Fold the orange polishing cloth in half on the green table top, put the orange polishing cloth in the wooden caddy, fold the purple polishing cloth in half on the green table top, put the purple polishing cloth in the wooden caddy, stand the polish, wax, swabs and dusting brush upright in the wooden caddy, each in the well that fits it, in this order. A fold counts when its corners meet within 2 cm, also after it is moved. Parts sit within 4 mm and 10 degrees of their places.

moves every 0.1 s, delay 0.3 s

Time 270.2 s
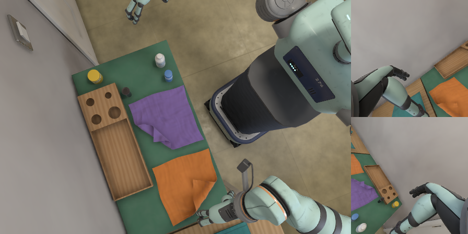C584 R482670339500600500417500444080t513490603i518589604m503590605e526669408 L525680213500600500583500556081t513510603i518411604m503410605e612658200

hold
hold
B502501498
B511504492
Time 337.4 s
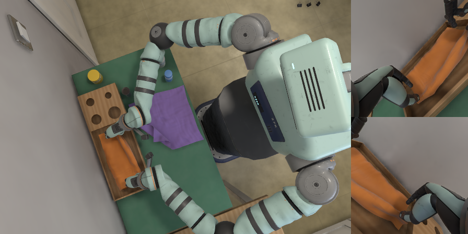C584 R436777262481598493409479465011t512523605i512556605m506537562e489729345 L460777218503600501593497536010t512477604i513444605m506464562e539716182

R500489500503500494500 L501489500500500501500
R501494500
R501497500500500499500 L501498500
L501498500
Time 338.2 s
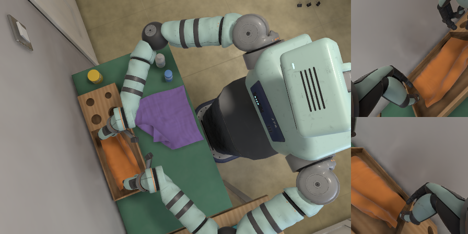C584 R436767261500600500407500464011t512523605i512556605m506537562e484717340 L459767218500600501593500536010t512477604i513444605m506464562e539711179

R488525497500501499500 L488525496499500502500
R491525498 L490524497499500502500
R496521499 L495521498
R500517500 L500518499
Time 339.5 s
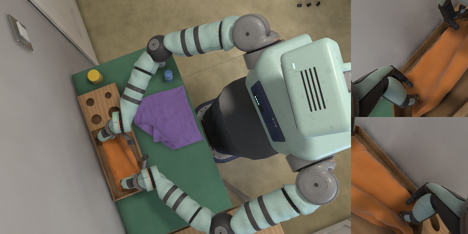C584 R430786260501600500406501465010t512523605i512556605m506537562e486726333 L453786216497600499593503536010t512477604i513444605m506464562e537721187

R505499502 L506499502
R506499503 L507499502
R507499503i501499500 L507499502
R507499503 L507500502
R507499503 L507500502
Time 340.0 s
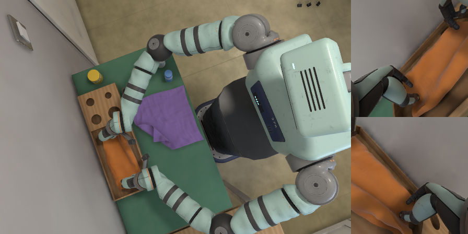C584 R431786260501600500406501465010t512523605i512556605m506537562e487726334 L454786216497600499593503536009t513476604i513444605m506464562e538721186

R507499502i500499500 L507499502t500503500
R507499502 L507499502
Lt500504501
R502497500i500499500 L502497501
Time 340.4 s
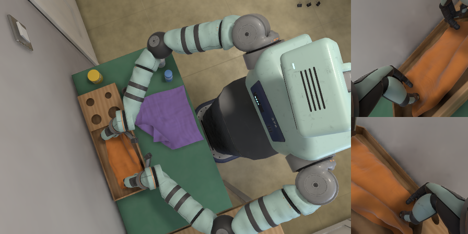C584 R434786262501600500406501465010t512523605i513556605m506537562e487727336 L456786217497600499593503536009t513475604i513444605m506464562e539722185

R501488500 L501488501
R502477501t500497500i499502500e495487503 L502477501t500505500i500498500
R510470504t500495500i499505500e494485510 L508470502500500499500i500495500
R518468507500500501500i500505500e496487515 L513468504500500498500i500496500e500481489
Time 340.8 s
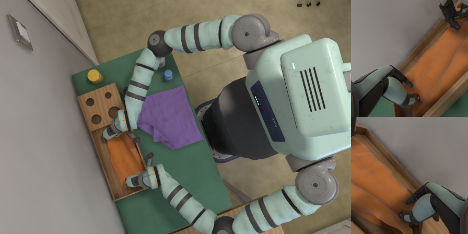C584 R435786262501600500406501465010t512523605i513556605m506537562e487727337 L458786217497600499593503536011t513478605i513444605m506464562e539722184

R520475507 L514475505501500498500
R518484506 L512484505501500498500
R511493503500500500500 L508492503
hold
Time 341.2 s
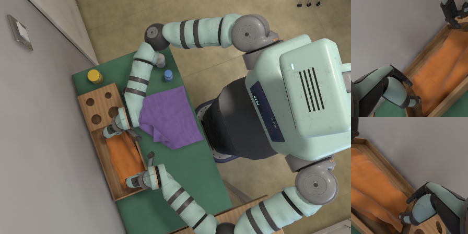C584 R439775264500600500406500465016t512519605i512559605m506537562e485721343 L460775218498600499593502536018t513482605i513440605m506464562e539716180

R501499500
hold
R501498501500499500500 L501499499500501500500
R500498502500495500500 L501499498500504500500
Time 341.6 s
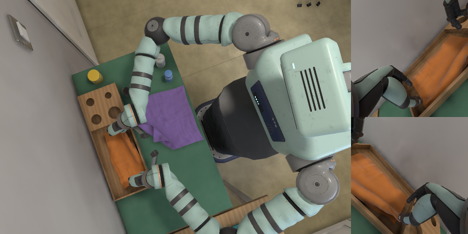C584 R444771265500600500406500465017t512519604i513560605m506537562e485720346 L463771220500600500593500536018t513483605i513440605m506464562e540713178

R498499503500491500500 L501499495500508500500
R495499505500487500500 L500499492500513500500
R494499507500484500500 L500500490500516500500
R494499508500482500500 L500500489500517500500
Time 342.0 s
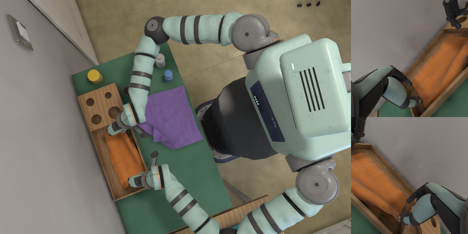C584 R443771265500600500408500462017t512519604i513560605m506537562e485720347 L463771219500600500594500533018t513483605i513440605m506464562e540713178

R494499508500481500500 L500500490501518500500
R494500507500481500500 L501500490501519500500
R494500507500481500500 L501499489500518500500
R494499507500481500500 L500500490500518500500
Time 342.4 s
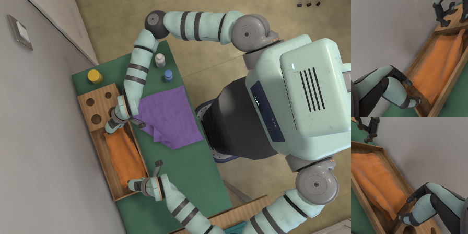C584 R440772268500600500419500441017t512519604i513560605m506537562e486718351 L463772215500600499599500511018t513483605i513440605m506464562e544712173

R493499508500481500500 L500500490500518500500
R493499508500481501500 L500500489500518500500
R494499507500481501500 L500499489500518500500
R495500507500481500500 L500499490500518500500
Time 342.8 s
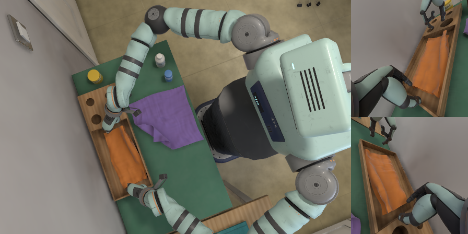C584 R437772271500600500439500421017t512519604i513560605m506537562e486716354 L462772211500600500599500483018t513483605i513440605m506464562e547711170

R494500508500481500500 L500500490500518501500
R494500508501482500500 L500500490500518501500
R495500506501483500500 L501499490500517500500
R496499505500486500500 L501499493500513500500
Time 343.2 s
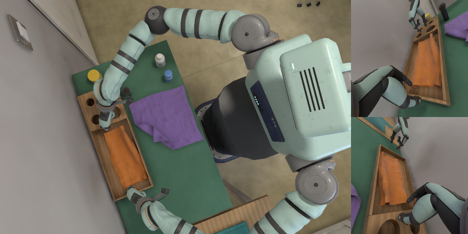C584 R434772274500600500464500407017t512519604i513560605m506537562e486717353 L462773206501600500590499457018t513483605i513440605m506464562e548711169

R498499504500491500500 L501499496500509500500t500499500
R500498502500496501500 L501499498
hold
R501498501
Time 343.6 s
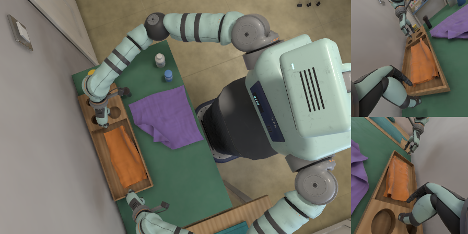C584 R431773277500600500489500401017t512519604i513560605m506537562e485719349 L461773202500600500577500437018t513483605i513440605m506464562e548715170

R501499501500500500500
hold
hold
R503498498500504500500t501498500i500502500 L501499502500496500500t500502500i500498500e499496500
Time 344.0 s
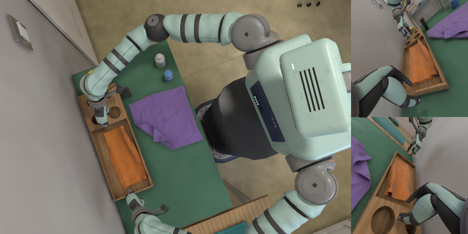C584 R431773278500600500492500400017t512519604i513560605m506537562e485719348 L461773201500600500575500434017t513482605i513440605m506464562e548715171

R505499496500508500500t501496500i500503500 L501499505500492501500t500503500i500497500
R506500495500513500500t500497500 L502499507499488501500
R507500494500516500500 L502500508499485500500
R508500493500517500500 L501500510500484500500
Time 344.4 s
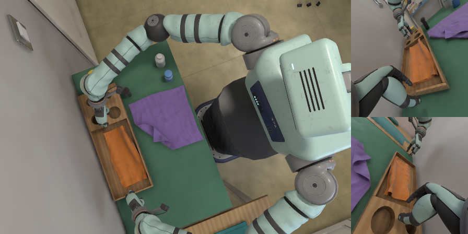C584 R431773278500600500490500400018t512518604i513561606m506537562e485719348 L461774202501600500577500436018t513482605i513439605m506464562e548714170

R508501493500518500500 L500500510500483501500
R508501493500518500500 L501501510500483500500
R508500493500518500500e498494500 L501501510501483500500
R508500493500518500500e498495498 L501500510500482501500
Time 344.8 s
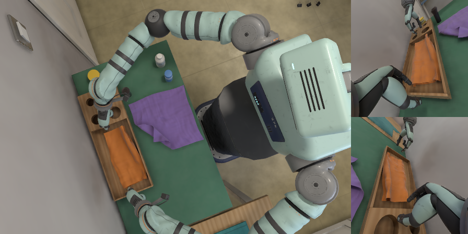C584 R433774275500600501468501405022t513515604i513563606m506537562e486718352 L461774205500600500589500453022t513484605i513437605m506464562e548711169

R508500493499518500500 L501500510500482501500
R508501493499518500500 L501500510500483500500
R508501493500518500500 L501501510500483500500
R508500492500518500500 L501501509500482500500
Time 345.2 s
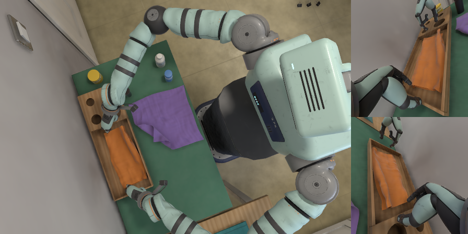C584 R436775272500600501444501417022t513515604i513563606m506537562e485716353 L461775209499600500598500478022t513484605i513437605m506464562e546710170

R508500492500518500500 L501501509500482501500
R507500493500519501500 L501500510500483501500e490504513
R508501493500518501500 L501500510500484501500
R507502493500515500500 L501502509500486500500
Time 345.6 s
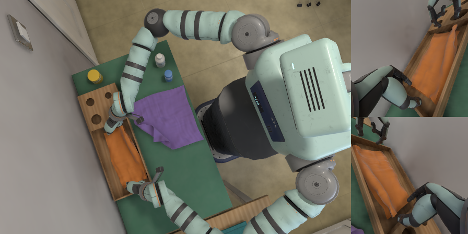C584 R439776268500600500423500436022t513515604i513563606m506537562e485718351 L461776213500600499600500505022t513484605i513437605m506464562e544712173

R506505494500512500500 L501506507500488500500
R504511497500508500500 L500511504500492500500
R502517499 L501517501
R502518500 L501518501
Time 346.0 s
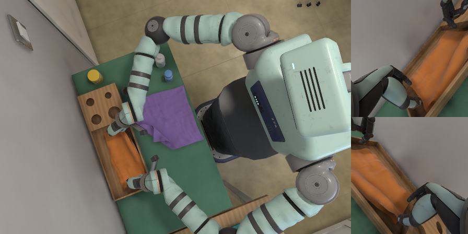C584 R442777265500600500409500458022t513515604i513563606m506537562e485721346 L461777218499600499596501529022t513484605i513437605m506464562e540714179

R501515500 L501515500
R501508500 L501508500
hold
hold
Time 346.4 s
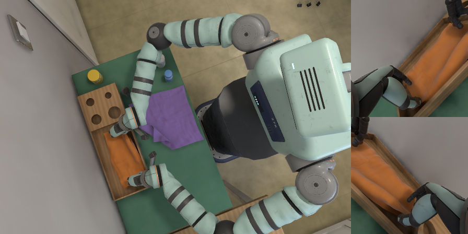C584 R443784264500600500406500465022t513515604i513563606m506537562e487725343 L461784219499600499594501535022t513484605i513437605m506464562e539719182

hold
Lt500501499
R501499500
Rt500506500i500495500 Lt500494500i500505500
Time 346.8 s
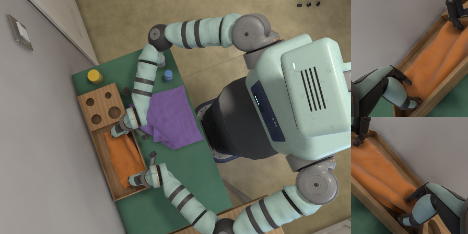C584 R443787264500600500407500464022t513515604i513564606m506537562e487727343 L461786219499600499594501535022t513484605i513437605m506464562e539720183

R500499500 L501500500t500496500
R499499499i500494500 Li500505500
R498499499t500505500i500494500 L500500499t500496500i500506500
R498499499t500504500i500494500 L499500499i500506500
R499499499t500504500i500494500 L499500499t500496500i500506500
R499500499t500504500i500494500 L500500499t501496500i501507500
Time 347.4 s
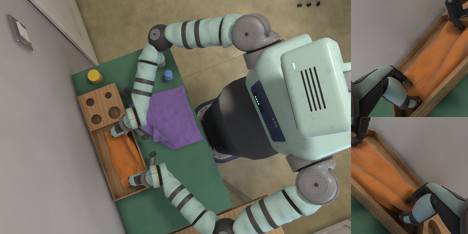C584 R442787264499600500407500464015t513521605i513559606m506537562e487727342 L460786219499600499594501535017t512482604i512440605m506464562e539720183

R499500499t500504500i501493500 L500500499t500496500i501507500
R499499500t500505500i501493500 Lt500496500i501507500
R499500500t500505500i501492500 L500500499t500496500i501507500
R499500499t500505500i501492499 L500501499t500495500i501508499
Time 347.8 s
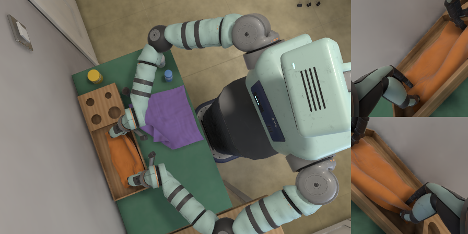C584 R441787264500600500407500464007t513525605i513553606m506537562e487726341 L460786218499600499594501535011t513478604i513446606m506464562e539720183

R499500499t500505500i501493499 L500501500t500495500i501508498
R499500499t500506500i501493498 L500500500t500495500i501508498
R498499499t500507499i501494498 L499500499t500494500
Rt500508498i501493498 Lt501493500
